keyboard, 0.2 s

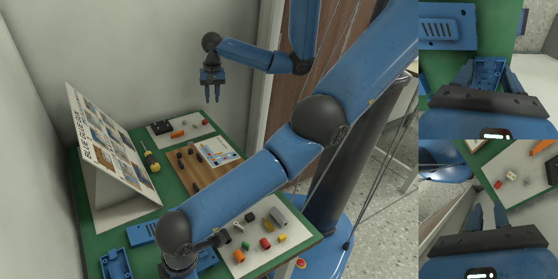R 7 541 945, 0 100 0, -99 0 -10, 27. L -61 637 261, 0 100 0, 31 0 -95, 63. Base. Camera 1432, -1 62 78, 100 1 0

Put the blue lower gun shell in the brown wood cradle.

L> x18
